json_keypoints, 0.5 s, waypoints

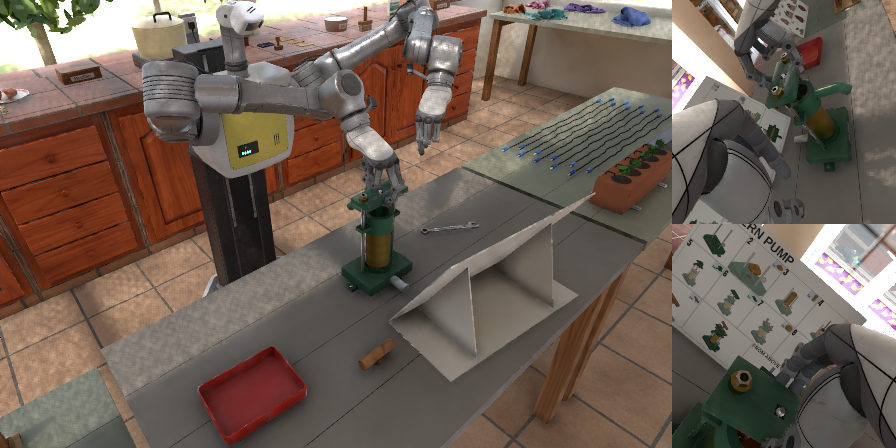R 658 -11 243, 0 0 -100, 100 -2 0, 52, tips 13 17 134, 26 84 135, 7 85 135, -12 47 60. L 601 203 264, 0 -1 -100, -49 87 0, 11, tips 15 -31 134, 17 -70 136, 7 -47 80, -11 -44 71. Base. Camera 1269 -652 765, -63 53 -57, 65 76 -3
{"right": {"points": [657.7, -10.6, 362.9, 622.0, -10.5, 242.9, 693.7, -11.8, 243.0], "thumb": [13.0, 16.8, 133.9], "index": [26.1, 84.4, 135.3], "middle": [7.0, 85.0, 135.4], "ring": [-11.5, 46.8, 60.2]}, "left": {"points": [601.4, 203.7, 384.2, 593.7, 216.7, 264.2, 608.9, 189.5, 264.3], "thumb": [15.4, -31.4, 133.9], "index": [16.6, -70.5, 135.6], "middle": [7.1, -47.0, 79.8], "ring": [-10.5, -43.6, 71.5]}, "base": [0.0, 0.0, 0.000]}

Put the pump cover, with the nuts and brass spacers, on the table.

{"right": {"points": [680.5, -63.8, 399.5, 652.4, -63.9, 279.4, 709.1, -64.9, 279.5], "thumb": [15.1, 52.3, 124.8], "index": [23.5, 64.8, 131.5], "middle": [6.6, 65.0, 129.3], "ring": [-11.1, 46.2, 60.3]}, "left": {"points": [600.7, 203.5, 384.5, 593.2, 216.4, 264.4, 608.4, 189.3, 264.5], "thumb": [15.4, -31.3, 133.9], "index": [16.4, -70.4, 135.5], "middle": [7.0, -47.1, 80.0], "ring": [-10.5, -43.6, 71.6]}}
